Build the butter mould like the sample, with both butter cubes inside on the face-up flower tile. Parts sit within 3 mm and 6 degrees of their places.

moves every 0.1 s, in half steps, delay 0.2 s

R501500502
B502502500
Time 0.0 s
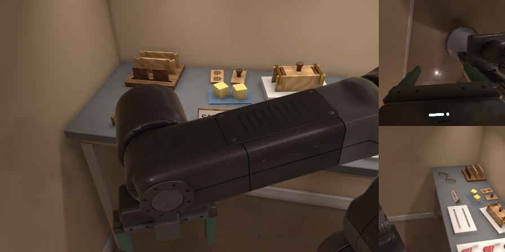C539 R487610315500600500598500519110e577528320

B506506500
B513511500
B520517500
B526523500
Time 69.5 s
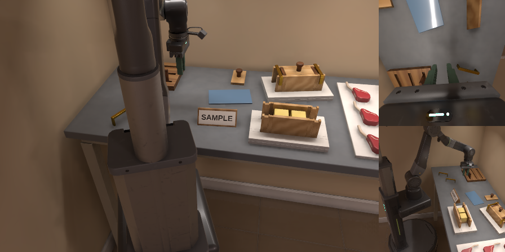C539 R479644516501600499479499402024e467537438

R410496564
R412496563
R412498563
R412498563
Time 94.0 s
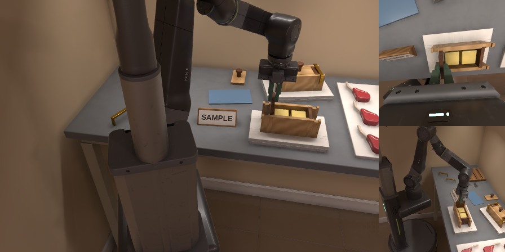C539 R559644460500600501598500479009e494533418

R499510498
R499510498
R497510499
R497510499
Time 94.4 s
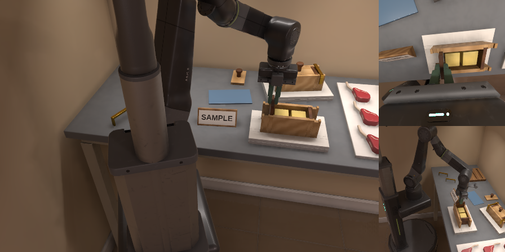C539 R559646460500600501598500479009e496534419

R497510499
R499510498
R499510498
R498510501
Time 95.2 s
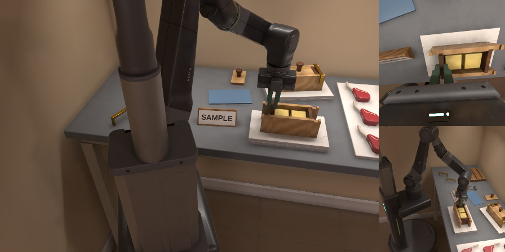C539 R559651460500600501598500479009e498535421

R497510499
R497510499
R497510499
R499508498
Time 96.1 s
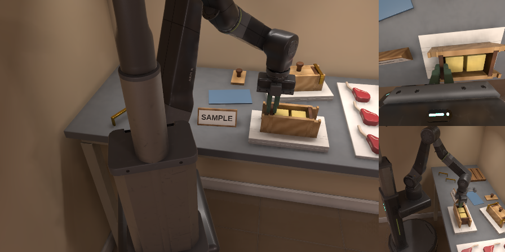C539 R559654460499600501598501479009e499536423

hold
hold
hold
hold
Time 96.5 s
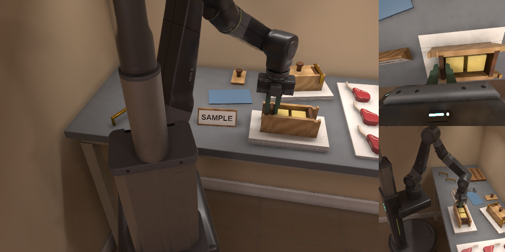C539 R559655460499600501598501479017e499536423

hold
R499486498
R493474500
R475462502500496500500
R452462507500492500500
R422474513500486500500
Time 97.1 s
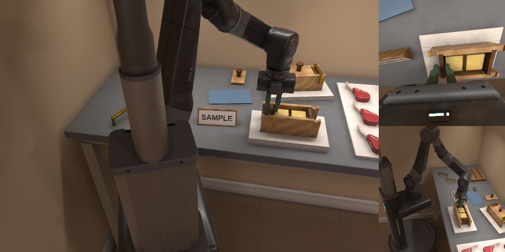C539 R558651461499600501598501479017e496534421

R401490517500482500540
R390500518500478500540
R388504519500474500540
R388506519500472500540
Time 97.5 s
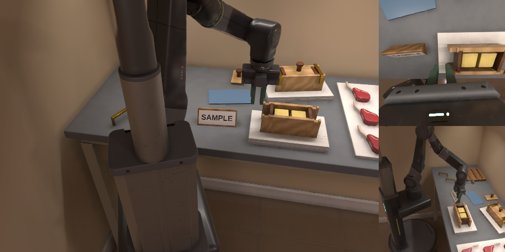C539 R541647464500600500599500490017e485531415

R388506519501472502540
R387506517501470502540
R385506518500468500540
R386506520498468501520
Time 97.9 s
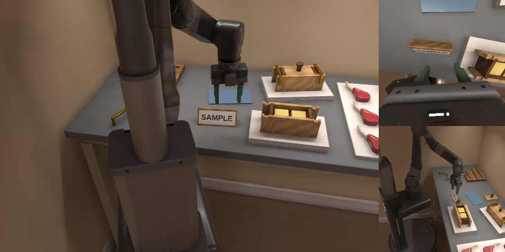C539 R518648467500600500599500510079e476529409

R388506519499468503500
R389506520501468502500
R388506519501466502500
R388506519501468502500
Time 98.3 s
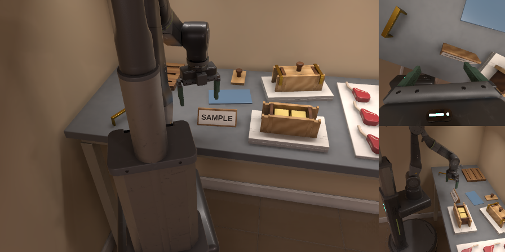C539 R494649471500600500594500533110e471528407

R389506520501468502500
R387506522499468503500
R387506522498470501500
R386506520500472500500
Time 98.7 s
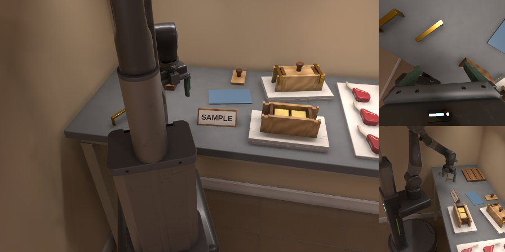C539 R470651475501600500584499555110e467529409

R388506519501472502500
R389506520499474503500
R393510520499478503500
R408518517501484502500
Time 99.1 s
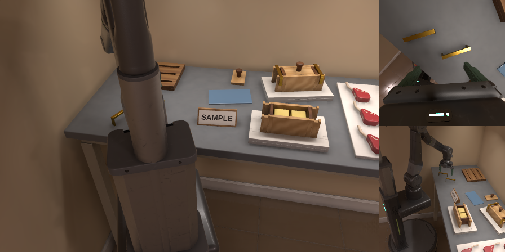C539 R447652479501600500570499571110e460530414

R429524513501488502500
R458526509
R481524503498496501500
R496512501
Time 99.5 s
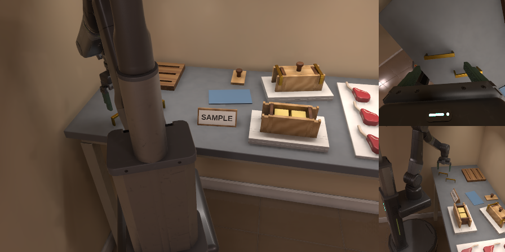C539 R429656482501600500562499578110e451533421

R500504500501500502500
hold
hold
hold
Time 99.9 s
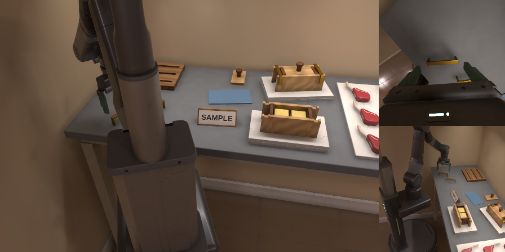C539 R428659483500600500561500579110e450533422

hold
R503498501
R504498499
hold
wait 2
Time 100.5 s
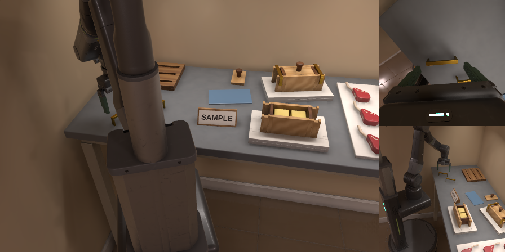C539 R428659483500600500561500579110e450533422

R500520500
R500542500
R502552499
R502548499
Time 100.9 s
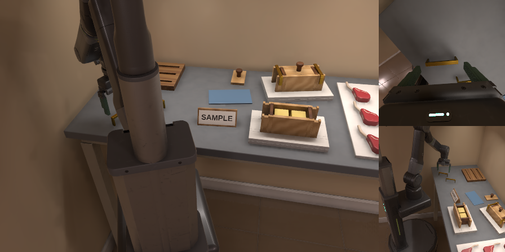C539 R428663483500600500561500579110e448534425

R502536499
R502522499
hold
hold
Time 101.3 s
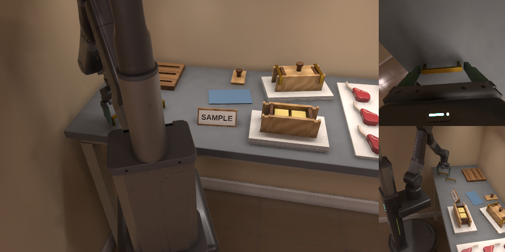C539 R428671483500600500561500579110e444537431

R501498497500500500460
R501500497500500500460
R502500499500500500460
hold
R500498500500500500460
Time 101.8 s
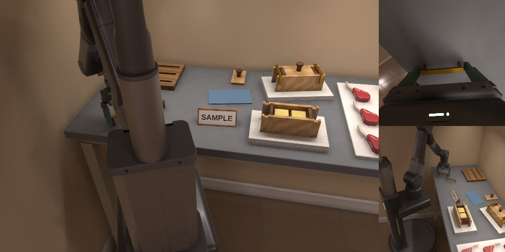C539 R428671483500600500561500579108e444537431

R500498500500500500490
R502498499500500500490
R502498499500500500490
hold
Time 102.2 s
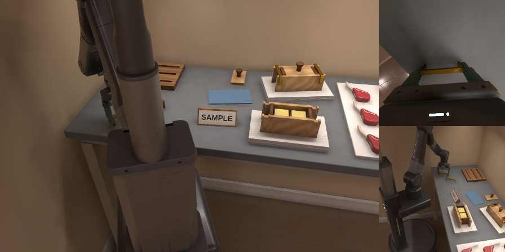C539 R428671483500600500561500579097e444537431

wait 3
R502486499
R504472499
R517448496
R532430494500498500500
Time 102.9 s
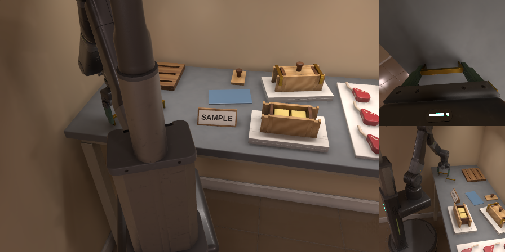C539 R428670483500600500561500579097e446536429

R559426488501494502500
R584436486501494502500
R601450482500492500500
R607464480502490499500
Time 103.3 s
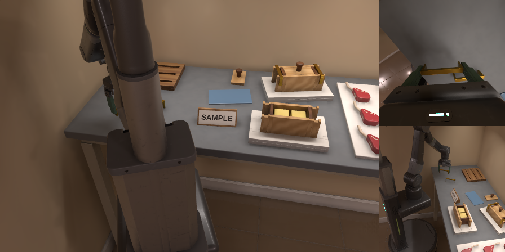C539 R437656481499600500559500580097e457531417

R609476481502490499500
R613482478500488500500
R614486480500488500500
R614490480502488499500
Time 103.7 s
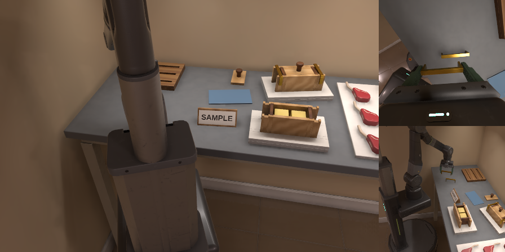C539 R460649478498600501554500584097e466528407

R612490481502486499500
R612490481500486500500
R612490481500486500500
R612490481500486500500
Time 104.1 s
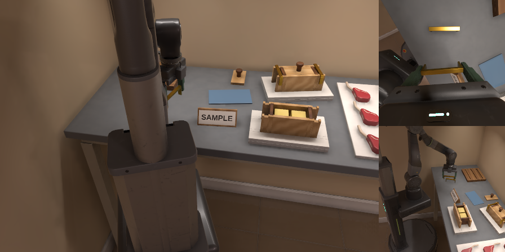C539 R483646474497600502545500589097e470528404

R613490478500486500500
R614492480500488500500
R612492481500488500500
R612490481500488500500
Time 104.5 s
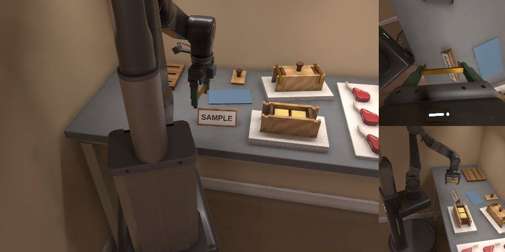C539 R507644470495600502536500593097e474528406

R612490481500488500500
R614490480500488500500
R612492481500490500500
R608496482500490500500
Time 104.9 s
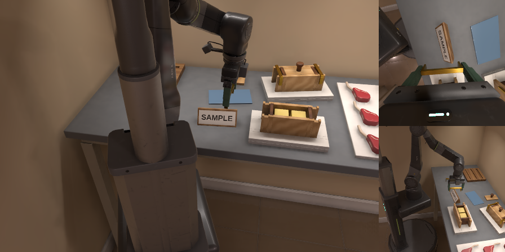C539 R531642466494600502528500596097e482530412

R592510483500492500500
R571522487
R539528494499498498500
R511524498
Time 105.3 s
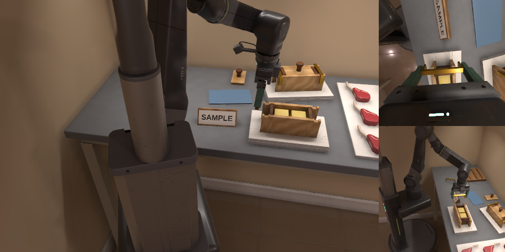C539 R552643462493600502522500598097e493533418

R498514501
R497504499
hold
hold
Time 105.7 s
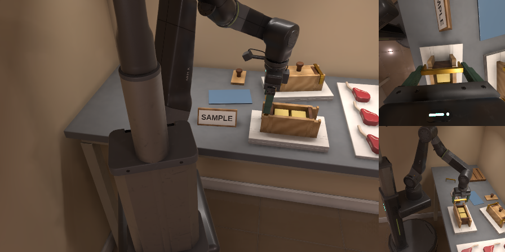C539 R555647462493600501521500598097e496534420

hold
hold
R497498499
hold
hold
R497500499
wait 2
R499500498
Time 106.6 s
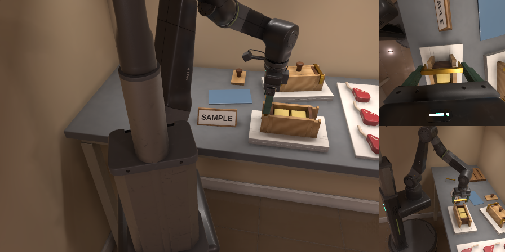C539 R555647462493600501521500598097e496534420

R499502498
R499506498
R499508498
R499508498
R497508499
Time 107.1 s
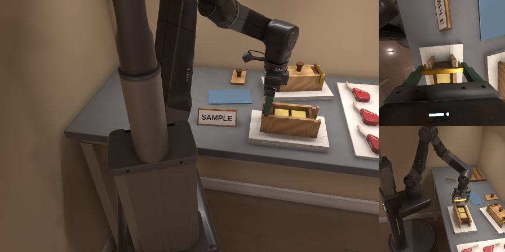C539 R555648462493600501521500598097e496534421

R497510499
R497510499
R500510500
R500508500
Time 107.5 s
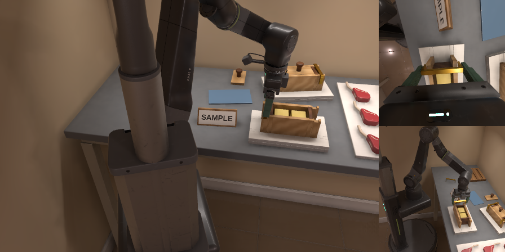C539 R555651461493600501521500598097e497535422

R497510499
R497510499
R497510499
R499508498
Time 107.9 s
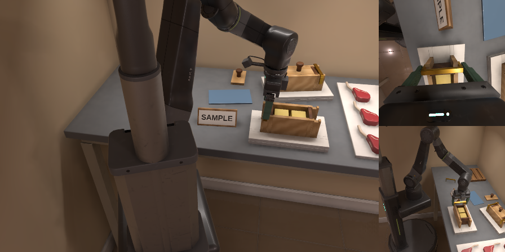C539 R555653462493600501521500598097e499535423

R499508498
R499508498
R499506498
R502502499
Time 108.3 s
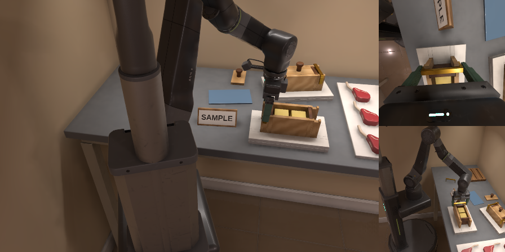C539 R555655462493600501521500598097e500536424

hold
R502502499
R499500498499500496500
R499502498499500491500
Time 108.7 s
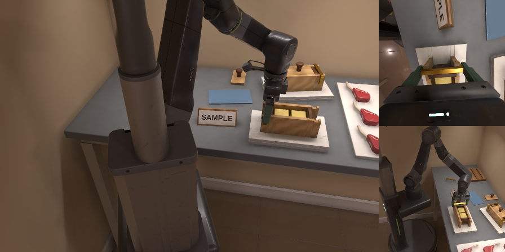C539 R555656461493600501521500598097e500536424

R497502499499500491500
R497502499500500493500
hold
hold
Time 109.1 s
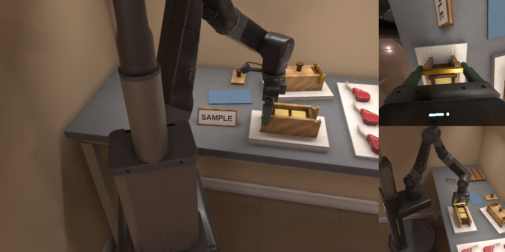C539 R556657462498600500521500598097e499536424

hold
R497500499502500499510
hold
hold
hold
